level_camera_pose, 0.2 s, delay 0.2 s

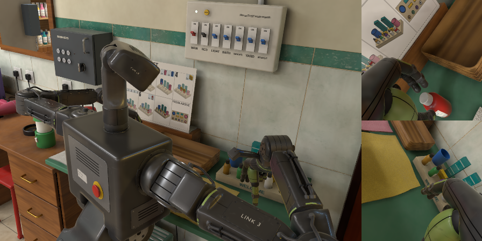R 231 548 792, 0 100 0, -6 0 100, 96, tips 15 -12 123, 24 106 124, 6 106 126, -10 40 66, -22 39 59. L -206 619 1336, 9 99 5, -87 11 -48, 37, tips 16 -20 124, 24 -72 125, 6 -73 125, -10 -40 66, -22 -39 59. Base. Camera 1559, 2 39 92, 100 -4 0
R558637448500600500494500600096t500500500i500500500m500500500r500500500l500500500 L448655584509599505413511452037t500500500i500500500m500500500r500500500l500500500 B500500500

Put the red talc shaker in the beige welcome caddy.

L448656584509599505413510452030t500495500i500504500m501505500r500501500
